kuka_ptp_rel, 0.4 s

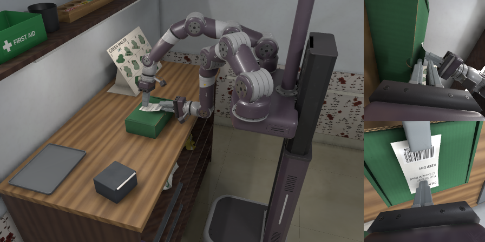R joints -12 71 -5 71 21 37 -3, 588 -32 88, 9 24 -97, 2 97 24, 0. L joints -44 53 59 68 41 -83 -90, 495 -25 99, 99 -4 -12, 12 -1 99, 14. Torso joints 811. Base. Camera 1 1164 908, 26 -78 -57, -95 -31 -1

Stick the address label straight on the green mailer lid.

R: PTP_REL {A1 0.56, A2 4.35, A3 -2.99, A4 -8.62, A5 -2.60, A6 14.20, A7 4.72}
R: GRIP(0.3)
L: PTP_REL {A1 1.46, A2 -4.85, A3 5.45, A4 6.43, A5 -1.78, A6 -5.45, A7 4.54}
